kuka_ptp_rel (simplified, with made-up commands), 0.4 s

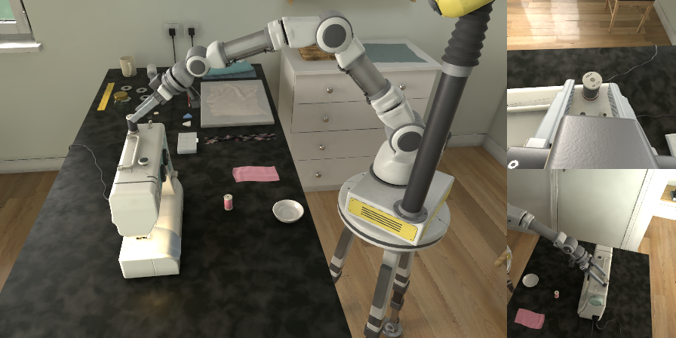R joints -32 36 6 73 -9 21 6, 634 445 1100, 62 45 -64, 59 -81 0, 44. Torso joints 250. Camera -231 1005 1629, 50 -63 -59, -78 -63 1

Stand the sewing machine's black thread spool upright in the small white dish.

PTP_REL {A1 -0.39, A2 4.16, A3 -0.32, A4 -3.45, A5 -0.21, A6 -0.67, A7 0.05}
GRIP(38.1)
